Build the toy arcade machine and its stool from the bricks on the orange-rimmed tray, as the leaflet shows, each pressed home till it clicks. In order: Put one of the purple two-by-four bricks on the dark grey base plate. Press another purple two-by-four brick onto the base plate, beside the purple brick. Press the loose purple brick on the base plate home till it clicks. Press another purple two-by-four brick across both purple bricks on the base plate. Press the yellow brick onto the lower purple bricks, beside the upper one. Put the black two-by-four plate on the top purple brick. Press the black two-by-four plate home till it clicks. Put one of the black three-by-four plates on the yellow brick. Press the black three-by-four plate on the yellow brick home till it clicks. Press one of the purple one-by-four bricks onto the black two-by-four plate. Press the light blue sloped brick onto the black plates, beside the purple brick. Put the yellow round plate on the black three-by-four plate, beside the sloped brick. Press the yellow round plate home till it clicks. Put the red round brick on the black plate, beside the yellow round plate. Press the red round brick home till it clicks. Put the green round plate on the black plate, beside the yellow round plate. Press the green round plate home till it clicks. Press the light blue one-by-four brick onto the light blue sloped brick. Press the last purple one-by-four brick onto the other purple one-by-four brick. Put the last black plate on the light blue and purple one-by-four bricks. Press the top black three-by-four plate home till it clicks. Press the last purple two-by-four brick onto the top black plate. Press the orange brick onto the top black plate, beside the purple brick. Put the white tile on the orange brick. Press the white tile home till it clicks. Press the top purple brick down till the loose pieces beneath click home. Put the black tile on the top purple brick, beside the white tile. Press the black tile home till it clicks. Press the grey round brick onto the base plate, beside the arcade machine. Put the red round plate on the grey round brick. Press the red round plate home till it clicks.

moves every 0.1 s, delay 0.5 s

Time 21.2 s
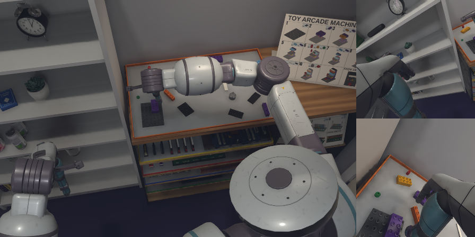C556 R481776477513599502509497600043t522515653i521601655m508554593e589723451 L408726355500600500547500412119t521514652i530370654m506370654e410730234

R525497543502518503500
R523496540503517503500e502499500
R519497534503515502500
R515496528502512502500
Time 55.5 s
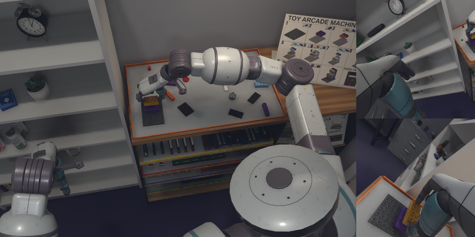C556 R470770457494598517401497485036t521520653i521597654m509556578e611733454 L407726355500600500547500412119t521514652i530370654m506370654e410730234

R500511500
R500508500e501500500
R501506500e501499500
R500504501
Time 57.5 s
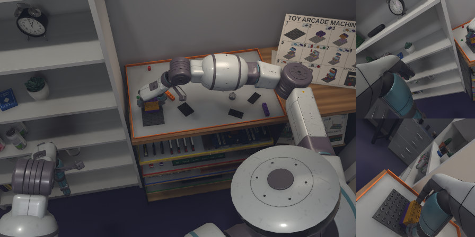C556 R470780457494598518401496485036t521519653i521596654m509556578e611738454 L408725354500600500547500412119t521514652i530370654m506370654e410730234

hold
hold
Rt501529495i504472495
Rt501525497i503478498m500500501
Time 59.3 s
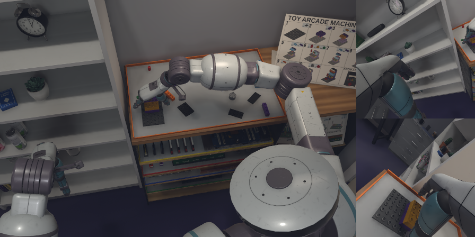C556 R469780457494598517401497484085t521487652i521629653m509554593e611738454 L407726355500600500547500412119t521514652i530370654m506370654e410730234

R550496503492483498500t500502500i500499499m500499500
R553499502491482497500t500503500i500499499m500500501e535512498
R553501501491482496500t500502498i500500498e532510497
R553500501491482495500t500507499i500493499e526508497
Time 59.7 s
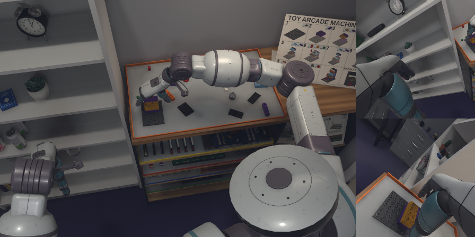C556 R475774457494599515402497479077t521491653i521622655m509554593e615736454 L407726355500600500547500412119t521514652i530370654m506370654e410730234

R553501502491482495500t500509500i500490500e522507497
R553501502492481494500t500510500i500490499
R552501502492482494500t500510499i500489493
R552501501492482493500t500509495i501489488
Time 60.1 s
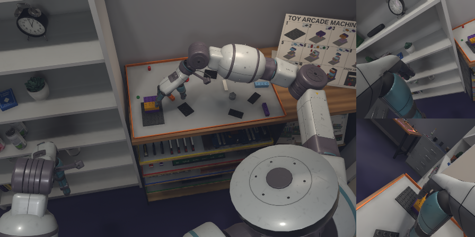C556 R495772457494600503410496457068t521497654i521617655m509554593e629741453 L408726355500600500547500412119t521514652i530370654m506370654e410730234

R552502501493482493500t501509489i503490484e513501497
R552501501493481492500t502509484i503491487e512499497
R551501500494481492500t502507487i502491493e512498497
R549502500494483492500t502507490i501497497e509500498
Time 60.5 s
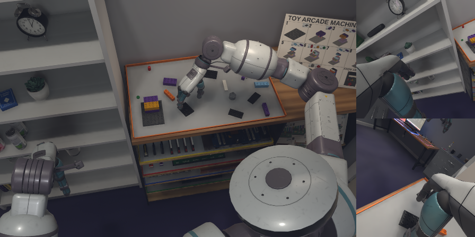C556 R516772457500600492423495436049t521509653i521603653m509555593e639744451 L407726355500600500547500412119t521514652i530370654m506370654e410730234

R545501500495484492500t500508495i500497499e508500498
R538501501496486493500t500506498i500498499e507499498
R530501500497489494500t500506501i501491497m500500497
R522501500498492495500t500496499i500499500m500500499
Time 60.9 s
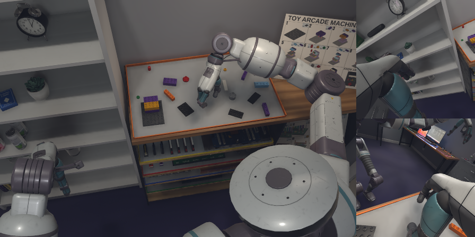C556 R538773456511598485441495419030t524521638i525590636m509555593e645744450 L408726355500600500547500412119t521514652i530370654m506370654e410730234

R515501500499494496500t500499499i500500501
R508501500t500502499m500500502
Rt500504500m500500501
Rt500502500i500499500
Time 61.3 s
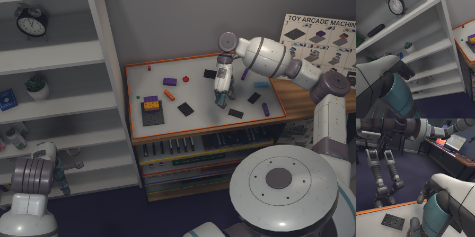C556 R554773456522596483457494410020t524529634i525585634m509555593e649744448 L407726355500600500547500412119t521514652i530370654m506370654e410730234

Rt501507497i501492497m500500497
Rt500501500i500499500m500499500
Rt500499502i499503503m500500501
Rt500490511i497515513
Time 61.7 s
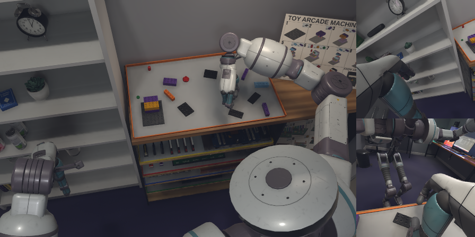C556 R558773456526595484461495408019t524530633i525585635m509554593e650744448 L407726355500600500547500412119t521514652i530370654m506370654e410730234

Rt501479518i496529519
Rt501464518i497536515
Rt498465509i499531505
Rt499479502i501515500
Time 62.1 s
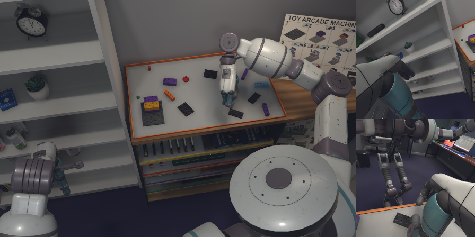C556 R558773456526595484461495408015t524532633i526583635m509554592e650744448 L407726355500600500547500412119t521514652i530370654m506370654e410730234

Rt497490498i500504499
Rt498495499i500503500
Rt498496499
hold
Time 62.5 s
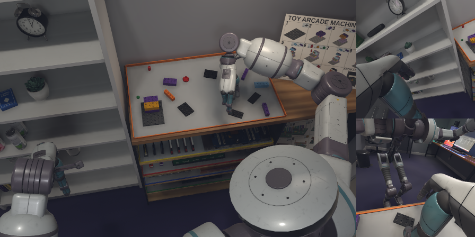C556 R558773456526595484461495408070t525498654i521622654m509554593e650744448 L407726355500600500547500412119t521514652i530370654m506370654e410730234

Rt500505501i500494502
R501500500500502500500t500509501i500488502
R502500500500506500500t500511501i500486502
R503500499500511500500t500510500i500487500
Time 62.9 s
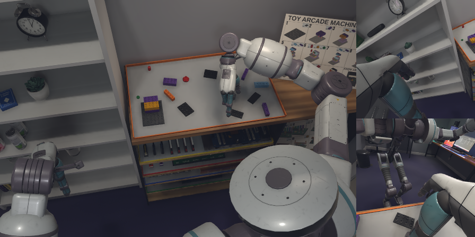C556 R558773456526595484461495408085t521486652i522629653m509554593e650744448 L407726355500600500547500412119t521514652i530370654m506370654e410730234

R504500499500514500500t500510500i500490500
R505500499500517500500t500510500i500490500
R506500499499520500500t500511500i500495500e527497490
R507499499499521500500t500511500i500495500
R507499498500521500500t500504500i500495500
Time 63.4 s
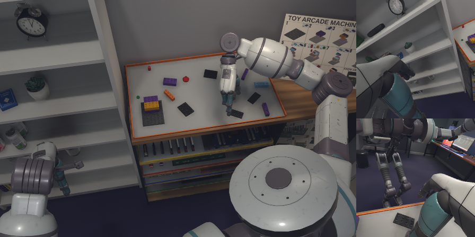C556 R558773456525595483456495410068t522497653i522616655m509554593e652744447 L407726355500600500547500412119t521514652i530370654m506370654e410730234

R506500498500520500500t500504500
R506500498500521500500i500498500
R506500499500521501500t500512499i500490499m500500497
R506499498500521501500t500501500i500499500m500500499e530496483
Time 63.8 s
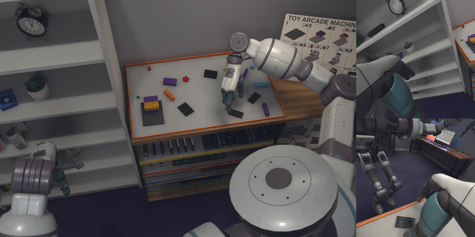C556 R560773455521595476436495424050t522509653i522605655m509554593e662744443 L407726355500600500547500412119t521514652i530370654m506370654e410730234

R507500498500520501500t500499500m500500501e531495481
R507500498500520500500t500496500m500500502
R507500498500521500500m500500501
R506500498500521500500
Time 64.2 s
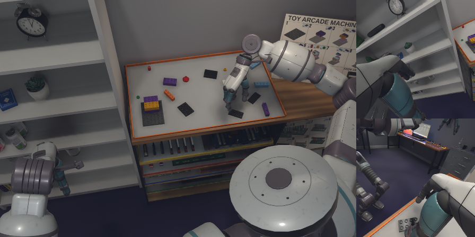C556 R562773454514595471417496445043t522514653i522601655m509554593e673744437 L407726355500600500547500412119t521514652i530370654m506370654e410730234

R506499498500521501500
R507500498500520501500
R507500499500520501500
R506500500500521500500
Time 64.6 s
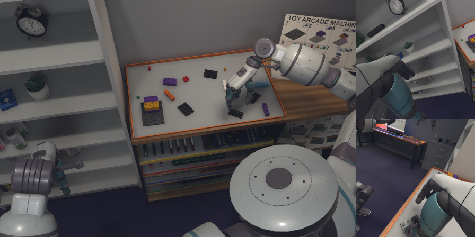C556 R564773453506595468405496470041t521516653i522599655m509554593e684742430 L408726355500600500547500412119t521514652i530370654m506370654e410730234

R506499502500521500500
R506499503500521500500
R506500504500520501500
R506500505500520501500
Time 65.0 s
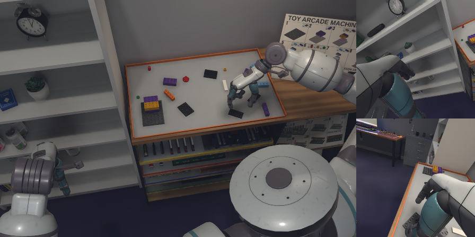C556 R566773452496595468400496499041t522516653i522600655m509554593e694741422 L407726355500600500547500412119t521514652i530370654m506370654e410730234

R506500508500520500500
R506499510500521500500
R506499511500521500500
R506500511500520500500
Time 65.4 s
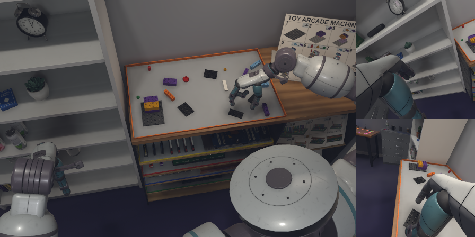C556 R568773453487594469404496528041t522516653i522600655m509554593e702740414 L407726355500600500547500412119t521514652i530370654m506370654e410730234

R506500511500520500500
R505500511501520500500
R505500511501521500500
R505500511500521500500
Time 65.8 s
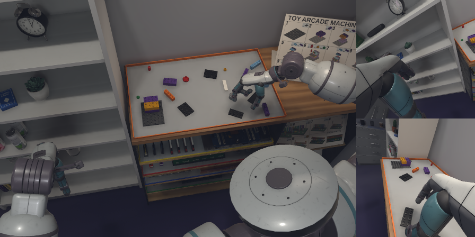C556 R570773456479594473416496554041t522516653i522600655m509554593e707739408 L407726355500600500547500412119t521514652i530370654m506370654e410730234

R505500511500520500500
R505500512500520500500
R505500511501520500500
R505500511501521500500
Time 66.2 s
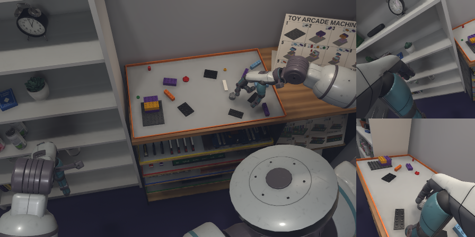C556 R572773461472594480434496575041t522516653i522600655m509554593e709738405 L407726355500600500547500412119t521514652i530370654m506370654e410730234

R505500511500521500500
R505500511500520500500
R504500511500520499500
R504500510500519499500e491499512
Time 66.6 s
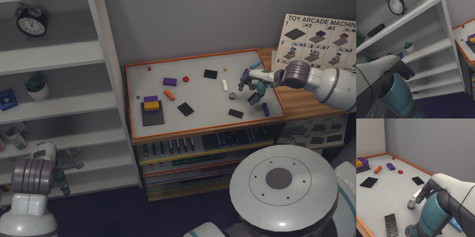C556 R574772466467594488458497591041t522516653i522600655m509554593e710738404 L407726355500600500547500412119t521514652i530370654m506370654e410730234

R503500509500516499500e491497512
R502500507501513499500
R501501505500510499500
R501500503500508500500
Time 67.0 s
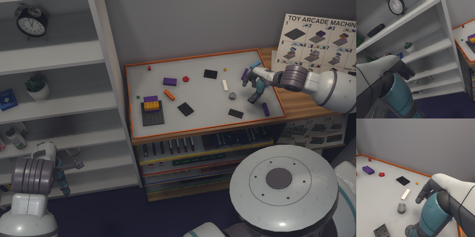C556 R576772471464593498485496599041t522516653i522600655m509554593e708739406 L407726355500600500547500412119t521514652i530370654m506370654e410730234

R501500502
hold
hold
hold
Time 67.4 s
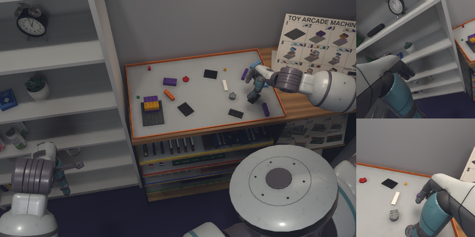C556 R578772475465594506507496600041t522516653i522600655m509554593e705738410 L407726355500600500547500412119t521514652i530370654m506370654e410730234

Rt500498501i500504501
Rt500490502i499512501
Rt500480501i500518500
Rt500479499i500524497
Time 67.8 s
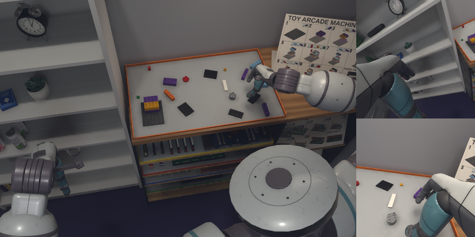C556 R578772476465593507512496599041t522516653i522600655m509554593e704738411 L407726355500600500547500412119t521514652i530370654m506370654e410730234

Rt500480497i500518497
Ri500511498
hold
hold
R499500500500497500500t500506501i500499500
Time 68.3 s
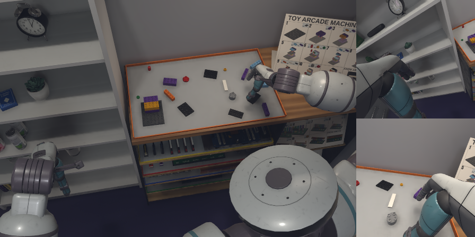C556 R578772476465593507512497599068t522498654i521619655m509554593e704738411 L407726355500600500547500412119t521514652i530370654m506370654e410730234

R499500499500493500500t500510501i500497501
R498500498500489500500t500512501i500494501
R497500497500485500500t500511500i500493500
R496501496500482500500t500510500i500491500
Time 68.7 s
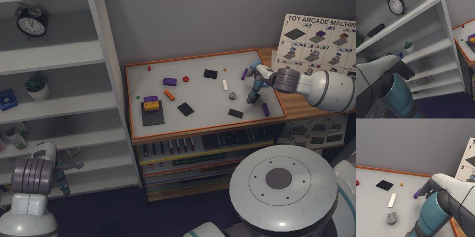C556 R578772476465594507512497599085t521486652i521628653m509554593e704738411 L407726355500600500547500412119t521514652i530370654m506370654e410730234

R496500497500480500500t500511500i500492499
R496500497500479500500t500510499i500492499
R496500496500479500500t500510495i500491500
R496500496500480500500t501511488i500490496
